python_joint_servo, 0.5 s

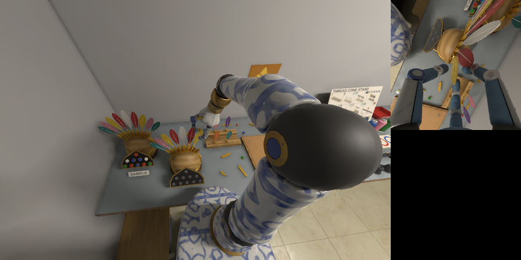R joints -10 -1 -11 115 22 66 -9, 411 78 1149, 3 34 -94, 100 -2 3, 30, tips 0 -25 146, 19 12 146, -19 12 146. Torso joints 587. Base. Camera 19 143 1609, 67 -7 -74, -11 -99 0
arm.servo_j([-0.178, -0.014, -0.197, 2.002, 0.377, 1.152, -0.157])
arm.gripper.move(0.030)
arm.move_thumb(0.000, -0.025, 0.146)
arm.move_index(0.019, 0.012, 0.146)
arm.move_middle(-0.019, 0.012, 0.146)
torso.move(0.587)
base.move(0.000, 0.000, 0.000)

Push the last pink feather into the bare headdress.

arm.servo_j([-0.131, 0.098, -0.235, 1.747, 0.272, 1.311, -0.166])
arm.gripper.move(0.034)
arm.move_thumb(0.000, -0.025, 0.147)
arm.move_index(0.021, 0.013, 0.147)
arm.move_middle(-0.021, 0.013, 0.146)
